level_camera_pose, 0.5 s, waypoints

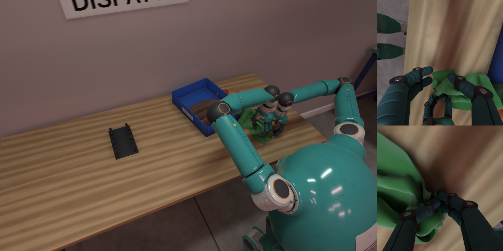R 484 958 872, 0 100 0, 87 0 -50, 0, tips 0 -8 146, 12 5 147, -12 5 147. L 363 856 789, 0 100 0, -57 0 82, 29, tips 0 24 145, 12 -22 147, -12 -22 147. Base. Camera 977, 1 72 69, 100 -1 0
R621739468500600500587500450000t500500500i500500500m500500500 L591714447500600500443500582029t500500500i500500500m500500500 B500500500

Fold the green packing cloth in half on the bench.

R625733469t500509496i500493497m500493497 L591714447499600500443500582029
